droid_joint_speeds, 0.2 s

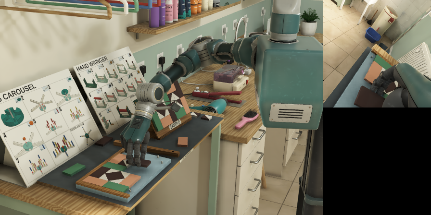R joints 73 54 -96 112 82 -38 -15, 457 -66 945, 1 2 -100, 33 94 2, 31, tips 13 16 124, 24 62 125, 6 63 125, -10 43 56, -22 42 51. Torso joints 788. Base. Camera 245 1249 1609, 10 -93 -34, -99 -11 1

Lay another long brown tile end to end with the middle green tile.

[-0.08, -0.05, -0.02, 0.01, -0.31, 0.07, 0.37, 0.83, 0.000, 0.000, 0.000, 0.000, 0.000, 0.000, 0.000, 0.000, 0.000, 0.000, 0.000, 0.000, 0.000, 0.000, 0.000, 0.000, 0.000, 0.000, 0.00]
